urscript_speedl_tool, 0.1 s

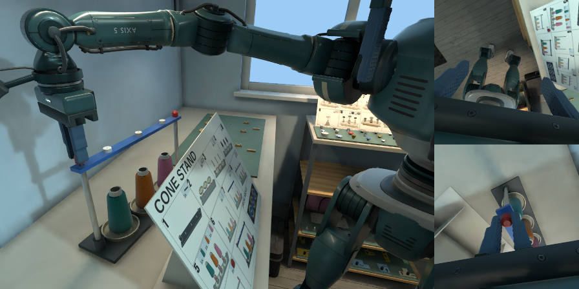R -254 219 414, 0 100 2, -80 -1 60, 17. L 211 38 246, 0 100 0, -67 0 74, 110. Base. Camera 1295, 1 42 91, 100 -3 0

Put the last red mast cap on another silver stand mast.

speedl(in_tool([0.001, 0.000, 0.012, 0.00, 0.00, 0.00]), a=5) # right
rq_move(190) # right
speedl(in_tool([0.000, 0.000, 0.000, 0.00, 0.00, 0.00]), a=5) # left
rq_move(0) # left
set_base([0.000, 0.000, 0.00])
